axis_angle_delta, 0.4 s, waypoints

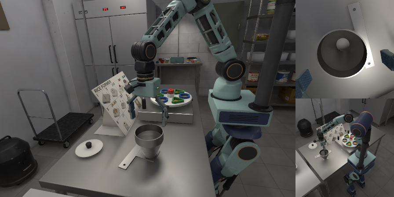R 392 298 170, 0 0 -100, 96 -28 0, 136. Base. Camera 257 839 502, 22 -90 -38, -98 -21 -6

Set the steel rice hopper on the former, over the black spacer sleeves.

position: -0.3 0.8 -0.1; rotation: 0.22 -0.04 0.98 1.6
base: 0.0 0.0 0.0
